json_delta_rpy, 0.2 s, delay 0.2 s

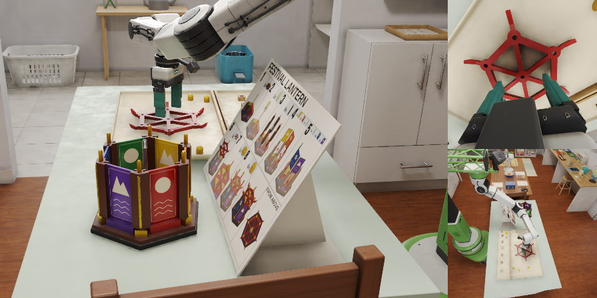R 686 -390 48, 0 0 -100, -53 -85 0, 83. Base. Camera 767 1096 557, -15 -91 -39, -99 15 2

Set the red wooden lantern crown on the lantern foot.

{"arm": {"position": {"x": 0.8, "y": -0.9, "z": -10.6}}}
